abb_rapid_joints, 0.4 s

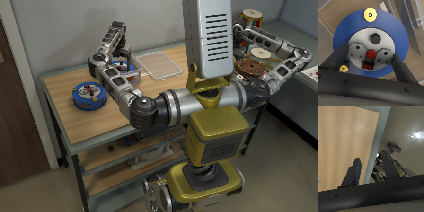R joints 116 71 -99 115 -75 101 98, 370 -311 984, 0 0 -100, -80 -60 0, 42. L joints 94 23 -89 53 91 -94 -2, 592 189 918, 1 0 -100, -54 -84 -1, 89. Torso joints 331. Base. Camera -575 423 1705, 69 -28 -66, -32 -95 7
T_ROB_R: MoveAbsJ [116.2,70.7,-98.7,115.1,-75.4,100.8,97.9], vmax, fine, tool0;
T_ROB_R: g_MoveTo 42.5;
T_ROB_L: MoveAbsJ [93.8,22.5,-88.6,53.1,90.6,-93.8,-1.9], vmax, fine, tool0;
T_ROB_L: g_MoveTo 89.5;
Set_torso [331.3];
Set_base [0.0,0.0,0.0];

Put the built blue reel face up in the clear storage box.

T_ROB_R: MoveAbsJ [116.2,70.8,-98.7,115.2,-75.4,100.8,97.9], vmax, fine, tool0;
T_ROB_L: MoveAbsJ [93.3,22.7,-88.6,53.5,90.3,-93.3,-1.7], vmax, fine, tool0;
T_ROB_L: g_MoveTo 49.4;
